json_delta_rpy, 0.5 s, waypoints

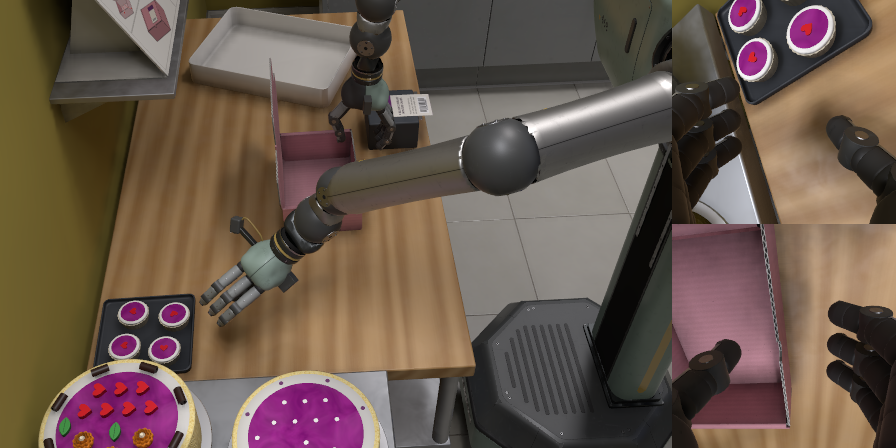R 550 -132 946, 7 -1 -100, -100 -1 -7, 59, tips 0 -39 145, 23 37 146, 0 37 147, -23 38 146. L 806 257 918, 70 12 -71, -38 -77 -51, 58, tips 0 39 145, 23 -37 147, 0 -37 146, -23 -37 147. Base. Camera 643 1102 1992, -2 -69 -73, -100 5 -2

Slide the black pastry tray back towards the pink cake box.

{"right": {"position": {"x": -30.1, "y": 21.9, "z": 0.1}, "rotation": {"roll": 0.6, "pitch": 0.0, "yaw": -0.2}, "thumb": {"thumb_x": 0.0, "thumb_y": 0.1, "thumb_z": 0.0}, "index": {"index_x": 0.0, "index_y": 0.6, "index_z": 0.0}, "middle": {"middle_x": 0.0, "middle_y": 0.5, "middle_z": 0.0}, "ring": {"ring_x": 0.0, "ring_y": 0.4, "ring_z": 0.0}}, "left": {"position": {"x": -0.3, "y": 0.4, "z": 0.5}, "grip": 0.47, "thumb": {"thumb_x": 0.0, "thumb_y": 0.4, "thumb_z": 0.0}, "index": {"index_x": 0.0, "index_y": -0.8, "index_z": 0.0}, "middle": {"middle_x": 0.0, "middle_y": -0.9, "middle_z": 0.0}, "ring": {"ring_x": 0.0, "ring_y": -0.8, "ring_z": 0.0}}, "base": {"forward": 29.7, "left": -20.1, "turn_left": 0.0}}
